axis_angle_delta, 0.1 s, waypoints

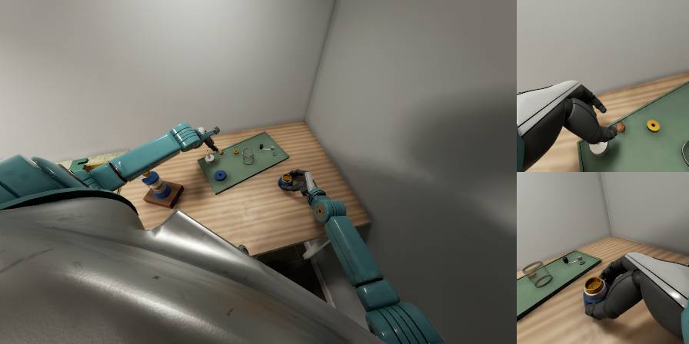R 490 127 24, 0 82 -58, 100 0 0, 49, tips 15 12 125, 22 74 126, 4 79 125. L 457 469 77, 36 -20 -91, -50 -87 0, 20, tips 15 -22 124, 15 -72 125, 6 -44 74. Base. Head 30 54. Camera 98 37 606, 51 30 -81, 51 -86 0

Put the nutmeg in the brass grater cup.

right position: 0.0 0.0 0.0; rotation: -0.88 -0.36 0.31 0.4; gripper: 3.5; thumb: 0.0 2.1 -0.3; index: -0.2 -1.4 -0.3; middle: 0.0 -0.7 -0.1
left position: 0.5 -0.4 -1.4; rotation: 0.60 -0.75 -0.27 0.2; gripper: 2.0; thumb: 0.0 0.0 0.0; index: 0.0 0.0 0.0; middle: 0.0 0.0 0.0
base: 0.0 0.0 -0.1
head: -0.7 0.0
